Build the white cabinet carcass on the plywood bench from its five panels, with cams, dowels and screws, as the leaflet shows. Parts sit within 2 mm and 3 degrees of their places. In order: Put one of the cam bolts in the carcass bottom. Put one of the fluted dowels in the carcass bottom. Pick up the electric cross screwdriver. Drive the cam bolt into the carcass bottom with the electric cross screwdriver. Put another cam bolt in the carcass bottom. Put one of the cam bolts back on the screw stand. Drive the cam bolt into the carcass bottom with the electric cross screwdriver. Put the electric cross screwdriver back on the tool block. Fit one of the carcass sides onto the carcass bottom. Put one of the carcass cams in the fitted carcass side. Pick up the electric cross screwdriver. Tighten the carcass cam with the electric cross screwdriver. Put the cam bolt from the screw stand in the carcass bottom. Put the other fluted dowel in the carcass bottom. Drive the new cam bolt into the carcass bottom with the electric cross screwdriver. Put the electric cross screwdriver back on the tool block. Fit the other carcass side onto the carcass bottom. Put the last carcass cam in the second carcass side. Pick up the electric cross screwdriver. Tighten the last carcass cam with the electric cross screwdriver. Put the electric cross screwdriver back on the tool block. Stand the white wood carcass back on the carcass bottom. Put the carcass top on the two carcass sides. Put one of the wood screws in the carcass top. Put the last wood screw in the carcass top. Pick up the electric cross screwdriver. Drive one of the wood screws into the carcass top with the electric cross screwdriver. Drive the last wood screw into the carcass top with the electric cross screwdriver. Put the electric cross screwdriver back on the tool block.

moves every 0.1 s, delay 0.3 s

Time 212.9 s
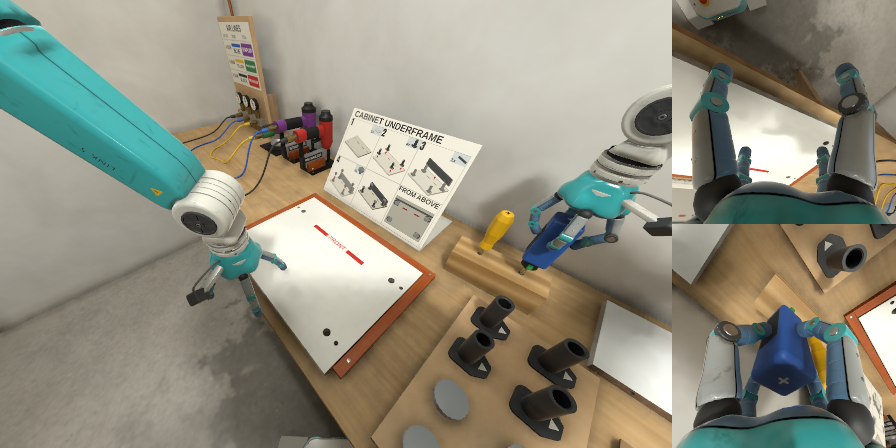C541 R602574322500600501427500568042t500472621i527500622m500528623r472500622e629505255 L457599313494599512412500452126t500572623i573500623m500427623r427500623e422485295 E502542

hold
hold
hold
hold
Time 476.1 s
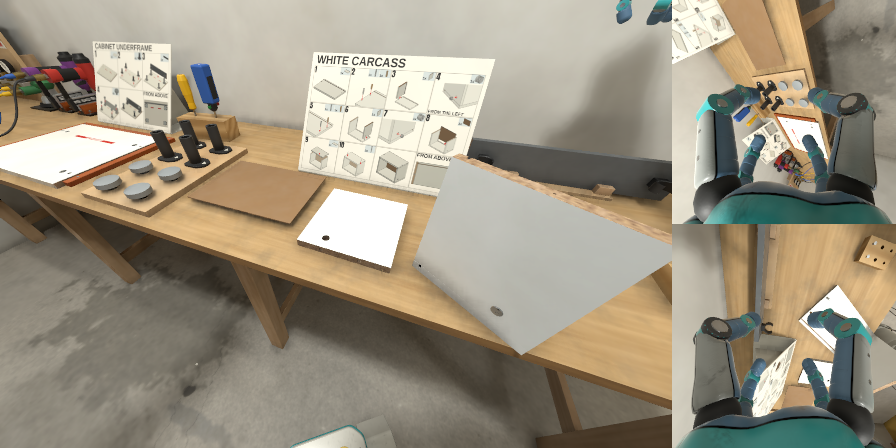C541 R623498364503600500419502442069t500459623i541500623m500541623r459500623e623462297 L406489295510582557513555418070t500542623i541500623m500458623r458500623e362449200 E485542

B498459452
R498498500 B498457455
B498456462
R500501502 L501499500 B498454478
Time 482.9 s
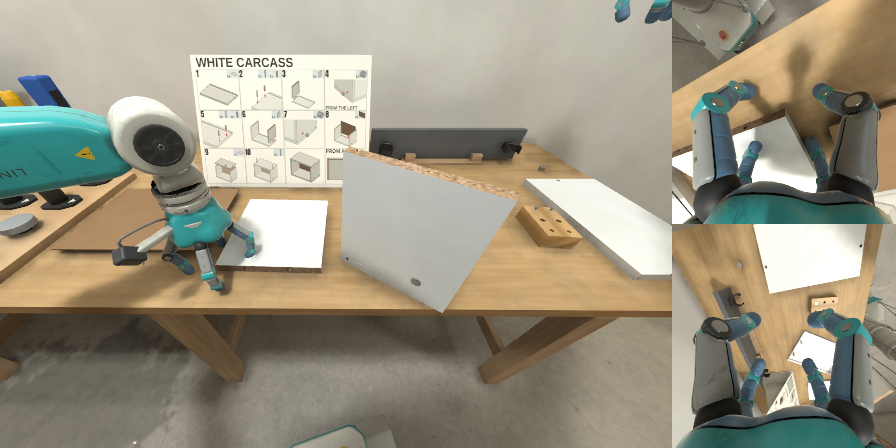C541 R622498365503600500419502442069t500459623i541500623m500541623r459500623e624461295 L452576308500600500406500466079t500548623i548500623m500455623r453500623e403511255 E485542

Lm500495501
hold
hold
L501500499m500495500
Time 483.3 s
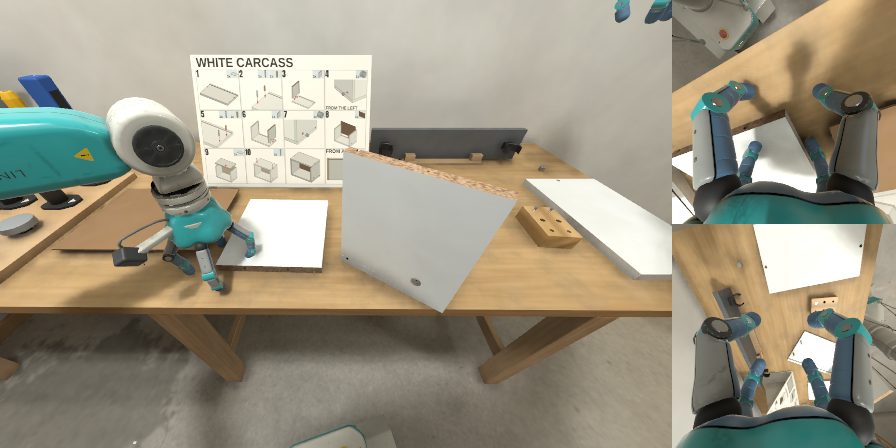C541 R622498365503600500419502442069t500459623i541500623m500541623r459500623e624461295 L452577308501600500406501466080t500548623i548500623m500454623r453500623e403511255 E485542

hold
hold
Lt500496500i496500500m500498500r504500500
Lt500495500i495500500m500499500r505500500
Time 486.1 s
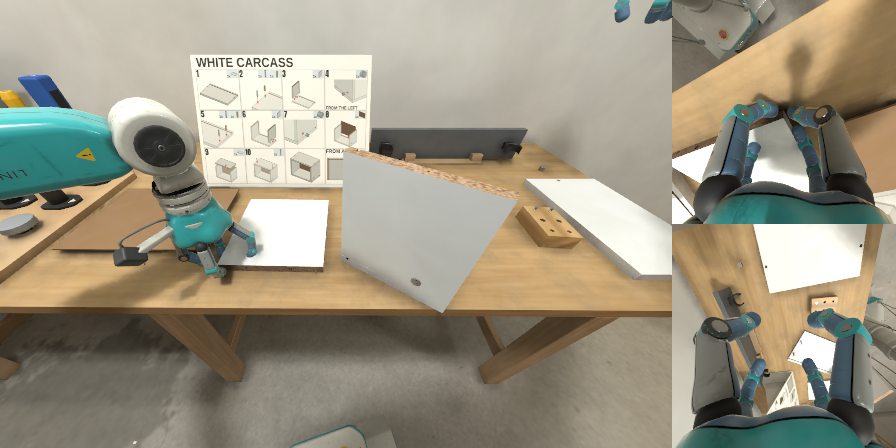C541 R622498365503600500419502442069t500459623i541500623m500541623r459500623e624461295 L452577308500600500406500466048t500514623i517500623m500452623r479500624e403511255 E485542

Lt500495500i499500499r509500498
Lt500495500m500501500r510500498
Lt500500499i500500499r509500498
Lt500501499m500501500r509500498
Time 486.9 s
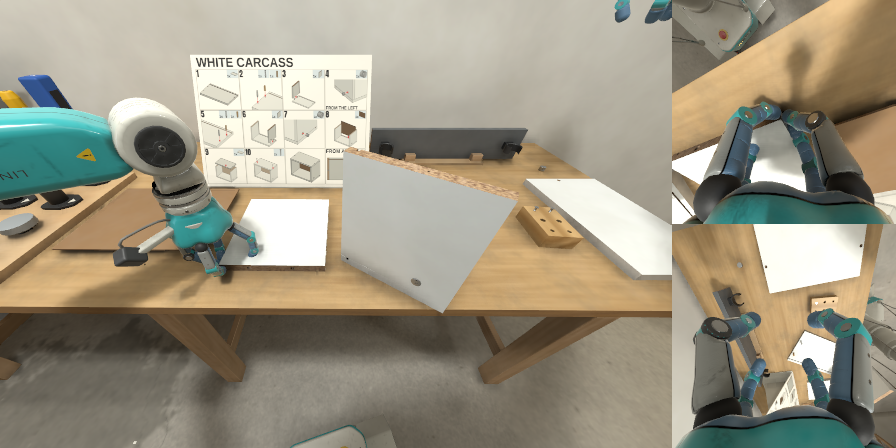C541 R622498365503600500419502442069t500459623i541500623m500541623r459500623e624461295 L452577308500600500406500466044t500507623i514500623m500449622r486500625e403511255 E485542

Lt500479484i468500476m500541490r535500470
Lt500469470i457500453m500560472r544500444
Lt500469466i457500445m500564463r543500436
Lt500471468i459500448m500564463r542500438
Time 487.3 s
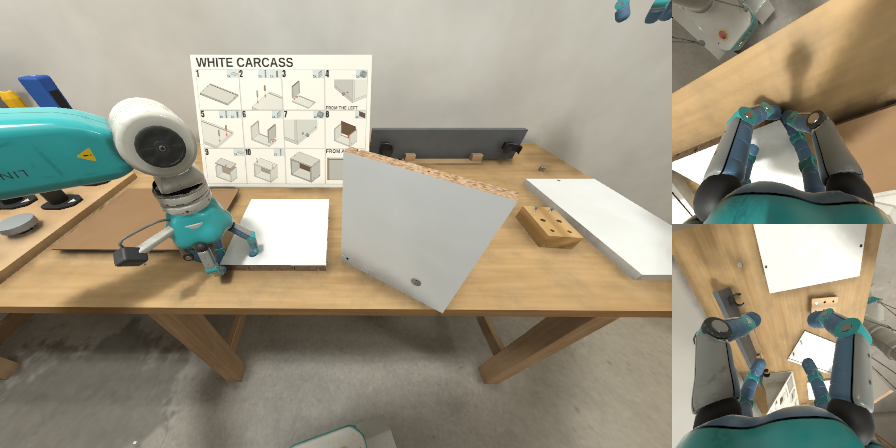C541 R622498365503600500419502442069t500459623i541500623m500541623r459500623e624461295 L452577308500600500406500466042t500505621i513500623m500449622r491500625e403511255 E485542

Li460500449r542500439
Lt500472469m500564464
hold
R500499498 L500498500
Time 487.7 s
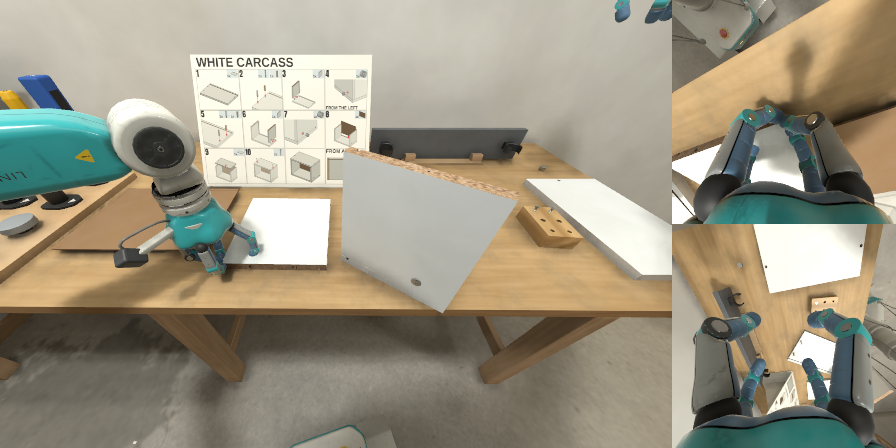C541 R622498365503600500419502442069t500459623i541500623m500541623r459500623e624461294 L452577308501600500406501465038t500501619i508500621m500450622r494500622e403512255 E485542

R492500498499504502500 L500494500
R483501497498509504500 L500489499
R468503496496516507500 L500482499t500472470m500564463
R456505494493522509500 L500476500
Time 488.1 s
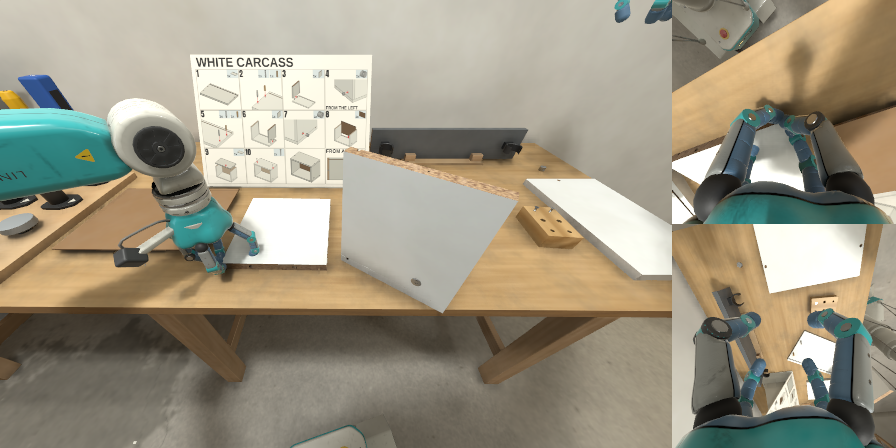C541 R622498365502600499418502442069t500459623i541500623m500541623r459500623e624462294 L452577308501600500406501466038t500501619i509500621m500450622r494500622e403512255 E485542

R451506493491525509500 L501472501
R450507493490526509500 L501469500
R449507493489527509500e491509507 L501469500i460499450m499564462
R448506492488526509500 L501471500
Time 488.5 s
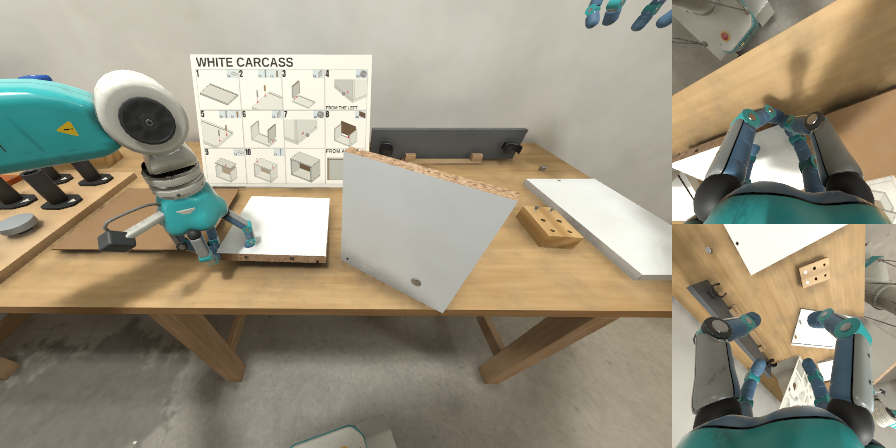C541 R606500363491599492406489466069t500459623i541500623m500541623r459500623e622464296 L452569308499600499406499466038t500501619i508500621m500450622r494500622e402509256 E485542

R449506493487525508500 L499471503503502498500
R449507493486525508500 L497472507504506498500
R449507493485525507500 L494472518509516497500i460499451m499564462
R449506493484525506500 L491473530514526496500
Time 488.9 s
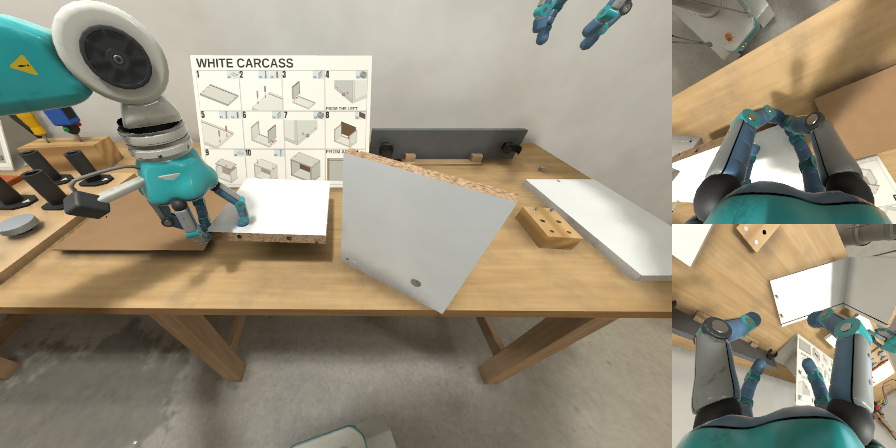C541 R583504359474595482403475507069t500459623i541500623m500541623r459500623e618469300 L452557308499600499406499466038t500501619i508500621m500450622r494500622e400504258 E485542

R448506493482524505500 L489474538518533497500
R449507493481523505500 L489475542521536499500
R449507493481522505500e483513507 L490474544524538501500
R449507492480521504500 L492473544525539504500t499472470i460499451m499564462
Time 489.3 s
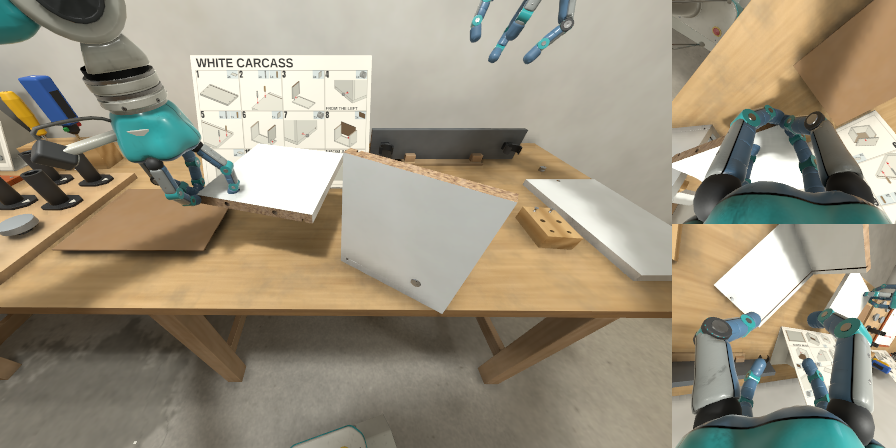C541 R560507356458587474416474548069t500459623i541500623m500541623r459500623e612475304 L449546318504599514400504495038t500501619i508500621m500450622r494500622e396497259 E485542

R449506492479521503500 L493473542526537507500t499472470i460499451m499564462
R448507493478520503500 L494474539526535509500t499472470i460499451m499564462
R449507493477519503500 L496480529521527508500t499472470i461499451m499564462
R449508492477518502500 L497485519516518506500t499472470i461498451m498564462
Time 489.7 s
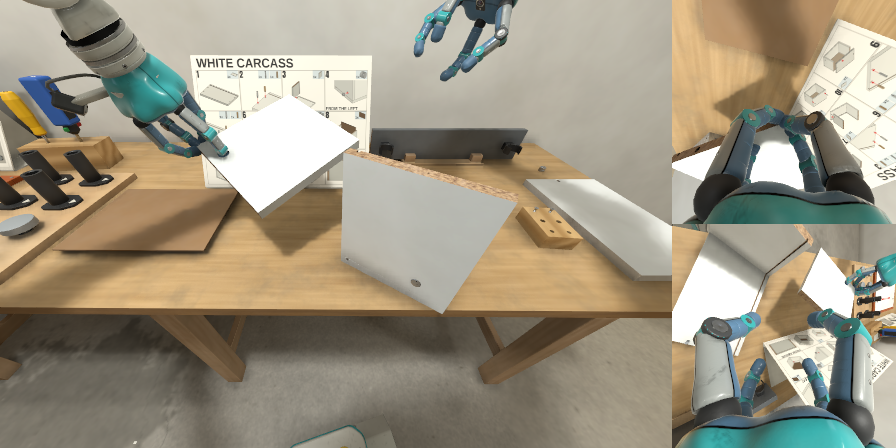C541 R537511353443575466438489578069t500459623i541500623m500541623r459500623e603481307 L445536339514590542414491550038t500501619i508500621m500450622r494500622e392491259 E485542

R452510491479515502500 L499491508509509502500t499472470i461498451m498564462
R455511489483511502500 Lt499472470i461498452m498564462
R465511490489507501500e484510500 Lt499472470i461498452m498564462
R478509491495503500500 L501498499499500498500t499472470i461498452m498564462
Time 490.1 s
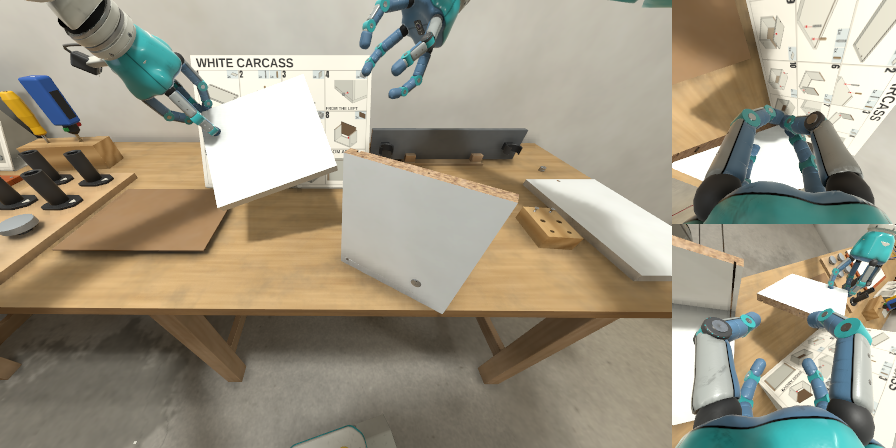C541 R515514349431560460462518591069t500459623i541500623m500541623r459500623e592488310 L443528351521578559439463570038t500501619i508500621m500450622r494500622e391488259 E485542

R490504494499501500500 Lt499472470i461498452m498564462
L501497498t499472470i461498452m498563462
Lt499472470i461498452m498563462
R501499499 Lt499472471i461498453m498563463
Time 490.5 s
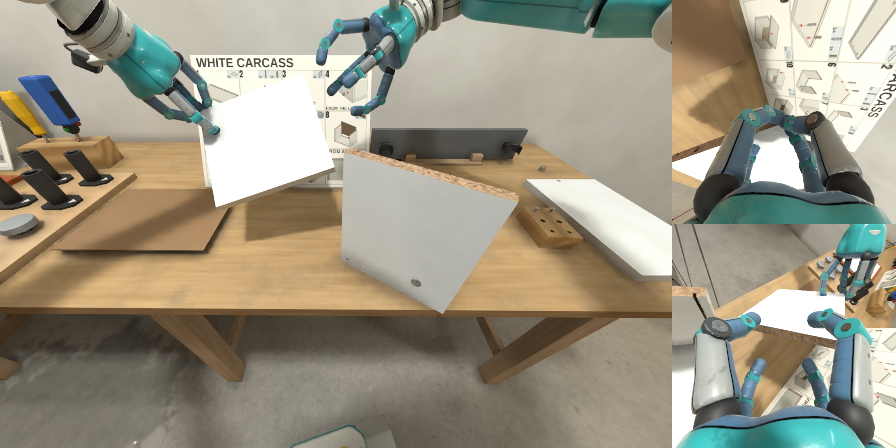C541 R501519345427554457470531590069t500459623i541500623m500541623r459500623e585493310 L444528351522577560439463570038t500501619i508500621m500450622r494500622e391488259 E485542

Lt499472471i461498453m498563463
L500497499499500498500t499472471i461498453m498563463
R499501498500499501500t500505500i495500500m500495500r505500500 Lt499472471i461498453m498563462
R496507498499497503500 Lt499472471i461498453m498563462
R493514497498495504500t500505500m500495500 Lt499473471i461498453m498563462
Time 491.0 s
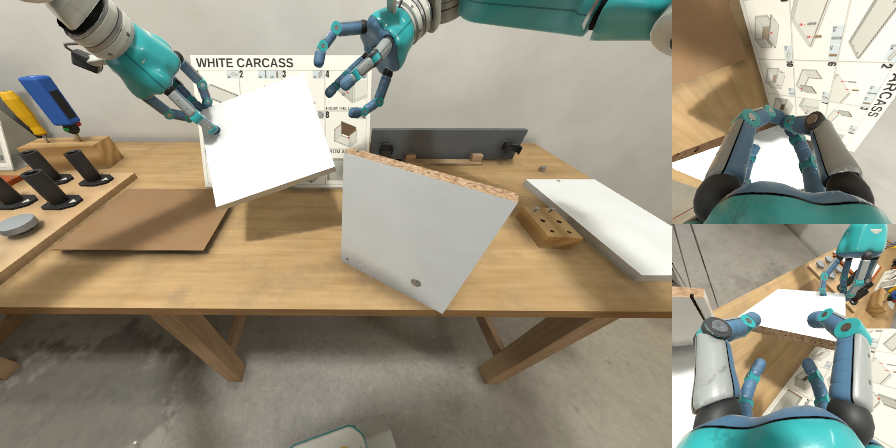C541 R501519345427554458470530590069t500459623i541500623m500541623r459500623e584494310 L444528351523577560439463570038t500501619i508500621m500450622r494500622e391488259 E485542

R488519495498494505500t500505500i495500500m500495500r505500500 L501498498499500499500t499473471i461498454m498563463
R484520492499494504500i495500500m500495500r504500500 Lt499473471i461497454m498563463
R482516488499497502500t500509498i487500498m500487497r512500498 Lt499473471i461497454m498563462
R481512486t500501500i498500500m500498500r502500500 L500497499t499473471i461497454m498563462
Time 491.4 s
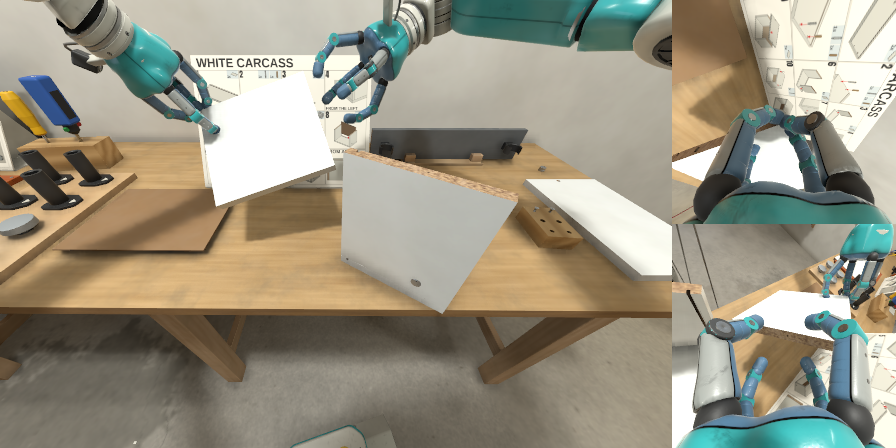C541 R499523345427550454465531589061t500463623i537500623m500537623r463500623e580496310 L444528351523577559439464570038t500501619i508500621m500450622r494500622e391488259 E485542

R480512485 Lt499473472i461497455m498563463
R481511486501500500500 Lt499473472i461497455m498563463
R485508489 Lt499473472i461497455m498563463
R491503493 Lt499473472i461497455m498563462
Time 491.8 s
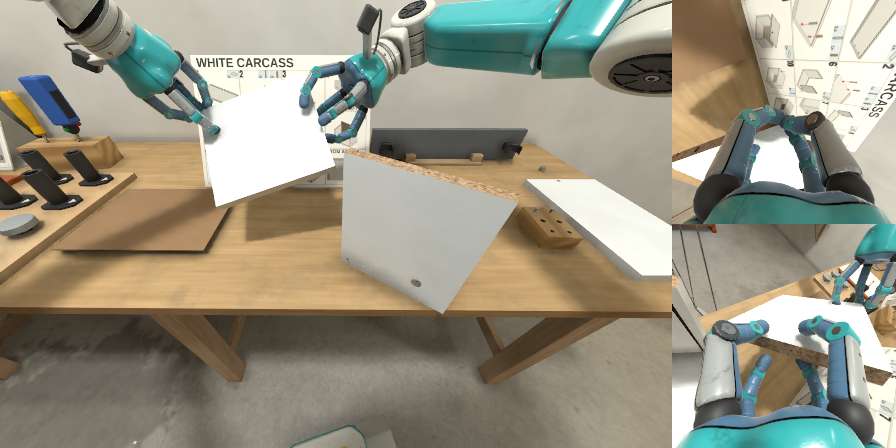C541 R492530340428546449459531586045t500470622i529500622m500528622r470500622e573500308 L444528351523577559439464571038t500501619i508500621m500450622r494500622e391488259 E485542

R497501496 Lt499473472i461497455m498563462
Lt499473472i461497455m498563462
Lt499473472i461497456m498563463
Lt499473472i461497456m498563463
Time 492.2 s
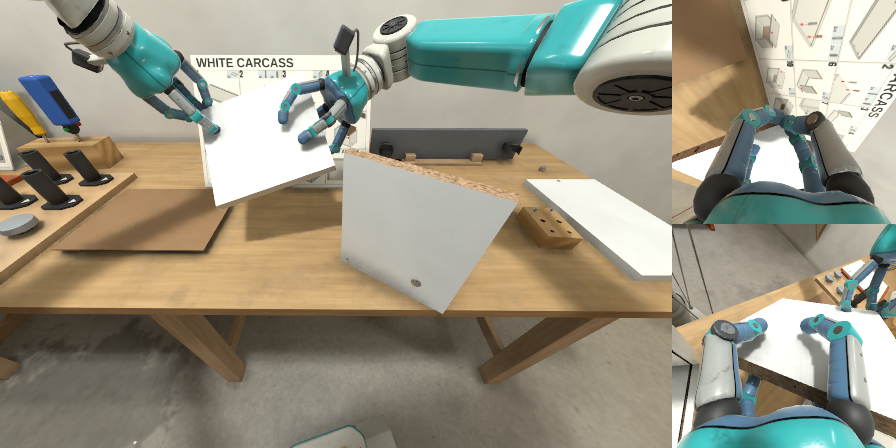C541 R485535336428547449459530586052t500467623i532500623m500532623r467500623e570503307 L444528351523577559439464571038t500501619i508500621m500450622r494500622e391488259 E485542

Lt499473472i461497456m498563462
Lt499473472i461497456m498563462
R501497499 Lt499473472i461497456m498563462
Lt498473473i461497457m497562463
Lt498473473i461496457m497562463
Lt498473473i462496457m497562463
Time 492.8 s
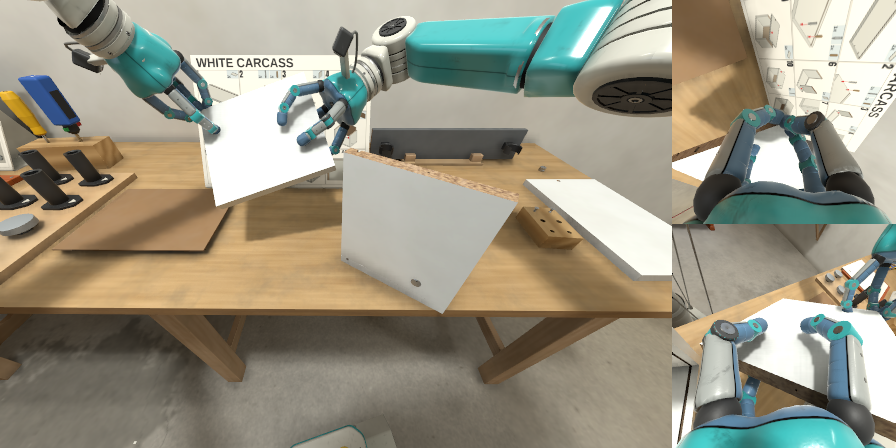C541 R485535336428547449459530586052t500467623i532500623m500532623r467500623e570503307 L444528351523577559439464571038t500501619i508500621m500450622r494500622e391488259 E485542

Lt498473473i462496457m497562463
Rt500503500i497500500m500496500r503500500 Lt498473473i462496457m497562463
Rt500505500i496500500m500495500r504500500 Lt498473473i462496458m497562463
Rt500505500i496500500m500495500 Lt498473473i462496458m497562463
Rt500505500i496500500m500494500r504500500 Lt498473473i462496458m497562463
Rt500505500i496500500m500494500r504500500 Lt498473473i462496458m497562463
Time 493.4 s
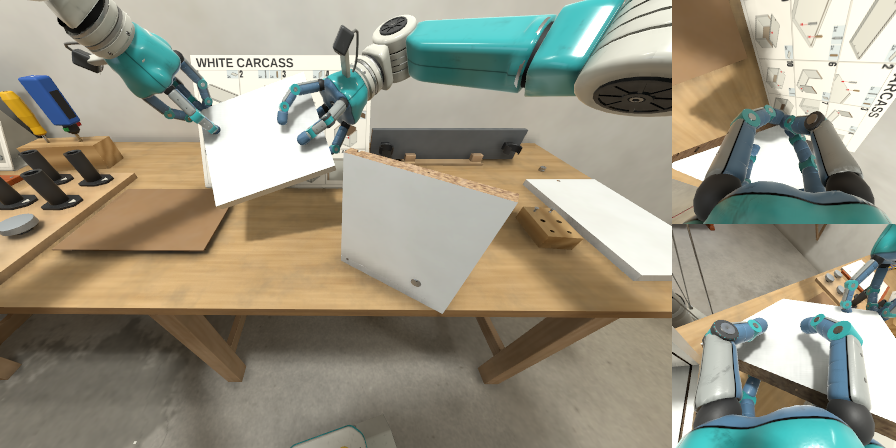C541 R485535336428547449459530586051t500468623i532500623m500532623r468500623e571503307 L444528351523577559439464571038t500501619i508500621m500450622r494500622e391488259 E485542

Rt500505500i496500500m500494500r504500500 Lt498473473i462496458m497562463
Rt500505500i496500500m500494500r504500500 Lt498473473i462496458m497562463
Rt500505500i496500500m500494500r504500500 Lt498473474i462496459m497562463
Rt500505500i496500500m500494499r504500500 Lt498474474i462496459m497562463
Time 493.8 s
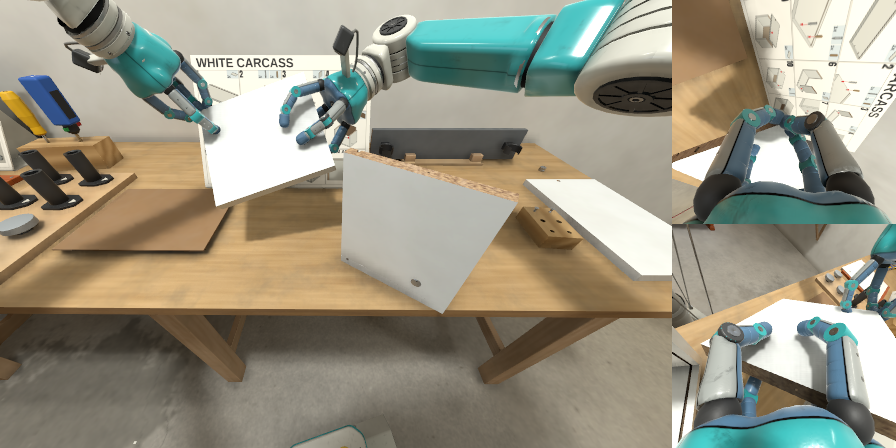C541 R485535336428547449459530586038t500474623i527500623m500525623r472500623e571503307 L444528351523577559439464571038t500501619i508500621m500450622r494500622e391488259 E485542

Rt500505500i496500500m500494499r504500500 Lt498474474i462496459m497562463
Rt500500499i496500501m500499500r504500501 Lt498474473i462496459m497562463
Rt500499499i496500500r504500500 Lt498474473i462495459m497562463
Ri495500500r505500500 Lt498474474i462495460m497562463
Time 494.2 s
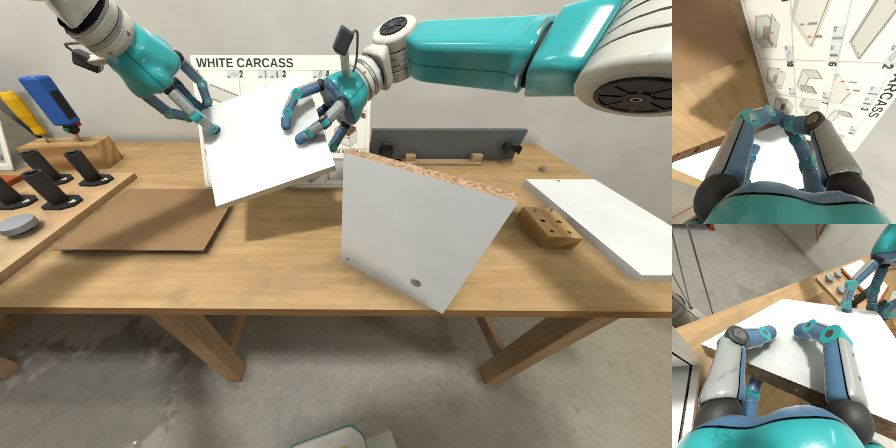C541 R485535336428547449459530586026t500480623i523500623m500519624r477500623e571503307 L444528351523577559439464571038t500501619i508500621m500450622r494500622e391488259 E485542

Rm500499499r505500500 Lt498474474i462495460m497562463
Ri498500499m500497499r501500500 Lt498474474i462495460m497562463
Rt500515493i477500487m500476487r522500488 Lt498474474i462495460m497562463
Rt500530480i460500466m500459466r539500466 Lt498474474i462495460m497562463
